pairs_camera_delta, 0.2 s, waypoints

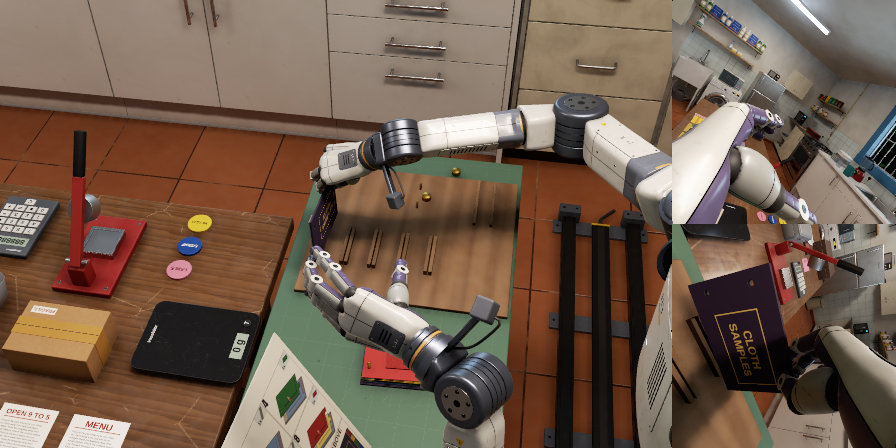R 1 -79 1725, -7 23 97, -99 8 -9, 0, tips 20 58 116, 23 70 126, 3 65 123, -10 40 66, -21 39 60. L 30 49 1107, -19 -61 77, 94 12 32, 96, tips 15 12 123, 21 -106 124, 4 -106 125, -13 -107 122, -28 -104 102. Base. Camera 1304, -4 -71 -71

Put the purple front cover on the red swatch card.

R: position x=+23 y=+18 z=-27 rotation rx=-7.9 ry=+10.3 rz=+0.8 thumb thumb_x=+0 thumb_y=+20 thumb_z=-14 index index_x=-1 index_y=-15 index_z=-4 middle middle_x=+2 middle_y=-11 middle_z=-5 ring ring_x=+0 ring_y=+0 ring_z=-1 little little_x=+0 little_y=+0 little_z=+0 | L: position x=+0 y=+0 z=+0 | base forward=+0 left=+0 turn_left=+0.0
